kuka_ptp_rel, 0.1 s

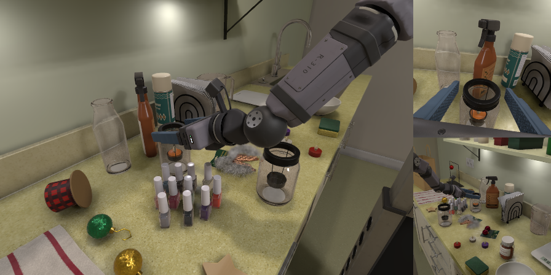R joints 54 58 81 -111 46 -41, 313 -653 128, -16 -93 -35, -99 17 -1, 96. Torso joints 891. Camera 682 -297 388, -72 -49 -49, -56 83 -1

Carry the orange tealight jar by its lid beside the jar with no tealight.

PTP_REL {A1 0.06, A2 0.18, A3 -0.25, A4 -0.01, A5 -0.05, A6 -0.06}
